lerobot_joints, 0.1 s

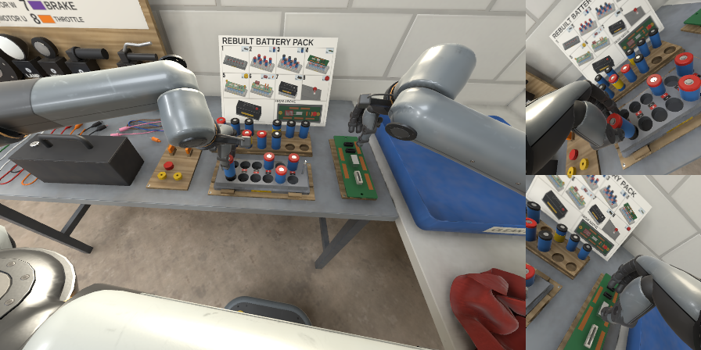R joints 52 72 -42 129 58 -80 60, 560 -172 163, 0 -1 -100, 100 9 0, 37, tips 17 20 123, 26 73 125, 6 74 125, -13 40 67. L joints 65 85 -55 131 -115 76 -109, 463 161 114, -1 0 -100, -100 -9 1, 24, tips 17 -26 124, 25 -67 125, 6 -67 124, -14 -42 57. Torso joints 547. Base. Head 9 52. Camera 125 12 496, 61 10 -78, 16 -99 0
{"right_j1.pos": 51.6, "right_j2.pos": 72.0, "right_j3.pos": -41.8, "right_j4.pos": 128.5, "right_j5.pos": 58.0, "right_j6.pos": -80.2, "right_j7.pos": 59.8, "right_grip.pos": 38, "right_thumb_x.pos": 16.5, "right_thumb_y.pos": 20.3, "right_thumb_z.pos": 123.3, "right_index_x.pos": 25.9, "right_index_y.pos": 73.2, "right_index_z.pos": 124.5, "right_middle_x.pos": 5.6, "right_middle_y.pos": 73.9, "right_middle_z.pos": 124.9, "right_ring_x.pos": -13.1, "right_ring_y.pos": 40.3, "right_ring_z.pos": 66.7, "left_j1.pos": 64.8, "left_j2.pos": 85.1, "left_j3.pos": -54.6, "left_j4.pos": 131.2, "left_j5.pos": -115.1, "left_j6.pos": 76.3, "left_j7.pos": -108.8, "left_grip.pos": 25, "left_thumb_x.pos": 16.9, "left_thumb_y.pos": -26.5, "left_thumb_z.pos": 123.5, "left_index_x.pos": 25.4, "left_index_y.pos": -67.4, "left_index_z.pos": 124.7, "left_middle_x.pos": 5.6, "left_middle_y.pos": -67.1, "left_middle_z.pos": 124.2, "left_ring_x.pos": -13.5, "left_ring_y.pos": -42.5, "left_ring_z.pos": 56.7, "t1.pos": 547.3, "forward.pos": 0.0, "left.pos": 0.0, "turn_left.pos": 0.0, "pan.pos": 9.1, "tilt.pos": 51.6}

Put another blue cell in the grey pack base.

{"right_j1.pos": 51.6, "right_j2.pos": 72.1, "right_j3.pos": -41.8, "right_j4.pos": 128.5, "right_j5.pos": 58.0, "right_j6.pos": -80.2, "right_j7.pos": 59.8, "right_grip.pos": 39, "right_thumb_x.pos": 16.6, "right_thumb_y.pos": 21.0, "right_thumb_z.pos": 123.3, "right_index_x.pos": 25.6, "right_index_y.pos": 73.2, "right_index_z.pos": 124.5, "right_middle_x.pos": 5.6, "right_middle_y.pos": 73.3, "right_middle_z.pos": 124.8, "right_ring_x.pos": -13.1, "right_ring_y.pos": 40.3, "right_ring_z.pos": 66.8, "left_j1.pos": 63.3, "left_j2.pos": 84.4, "left_j3.pos": -55.8, "left_j4.pos": 131.5, "left_j5.pos": -117.9, "left_j6.pos": 75.3, "left_j7.pos": -107.5, "left_grip.pos": 10, "left_thumb_x.pos": 18.7, "left_thumb_y.pos": -41.1, "left_thumb_z.pos": 119.6, "left_index_x.pos": 24.4, "left_index_y.pos": -60.1, "left_index_z.pos": 122.8, "left_middle_x.pos": 5.6, "left_middle_y.pos": -60.8, "left_middle_z.pos": 122.4, "left_ring_x.pos": -13.3, "left_ring_y.pos": -41.7, "left_ring_z.pos": 57.1, "t1.pos": 547.4, "forward.pos": 0.0, "left.pos": 0.0, "turn_left.pos": 0.0, "pan.pos": 9.0, "tilt.pos": 51.6}
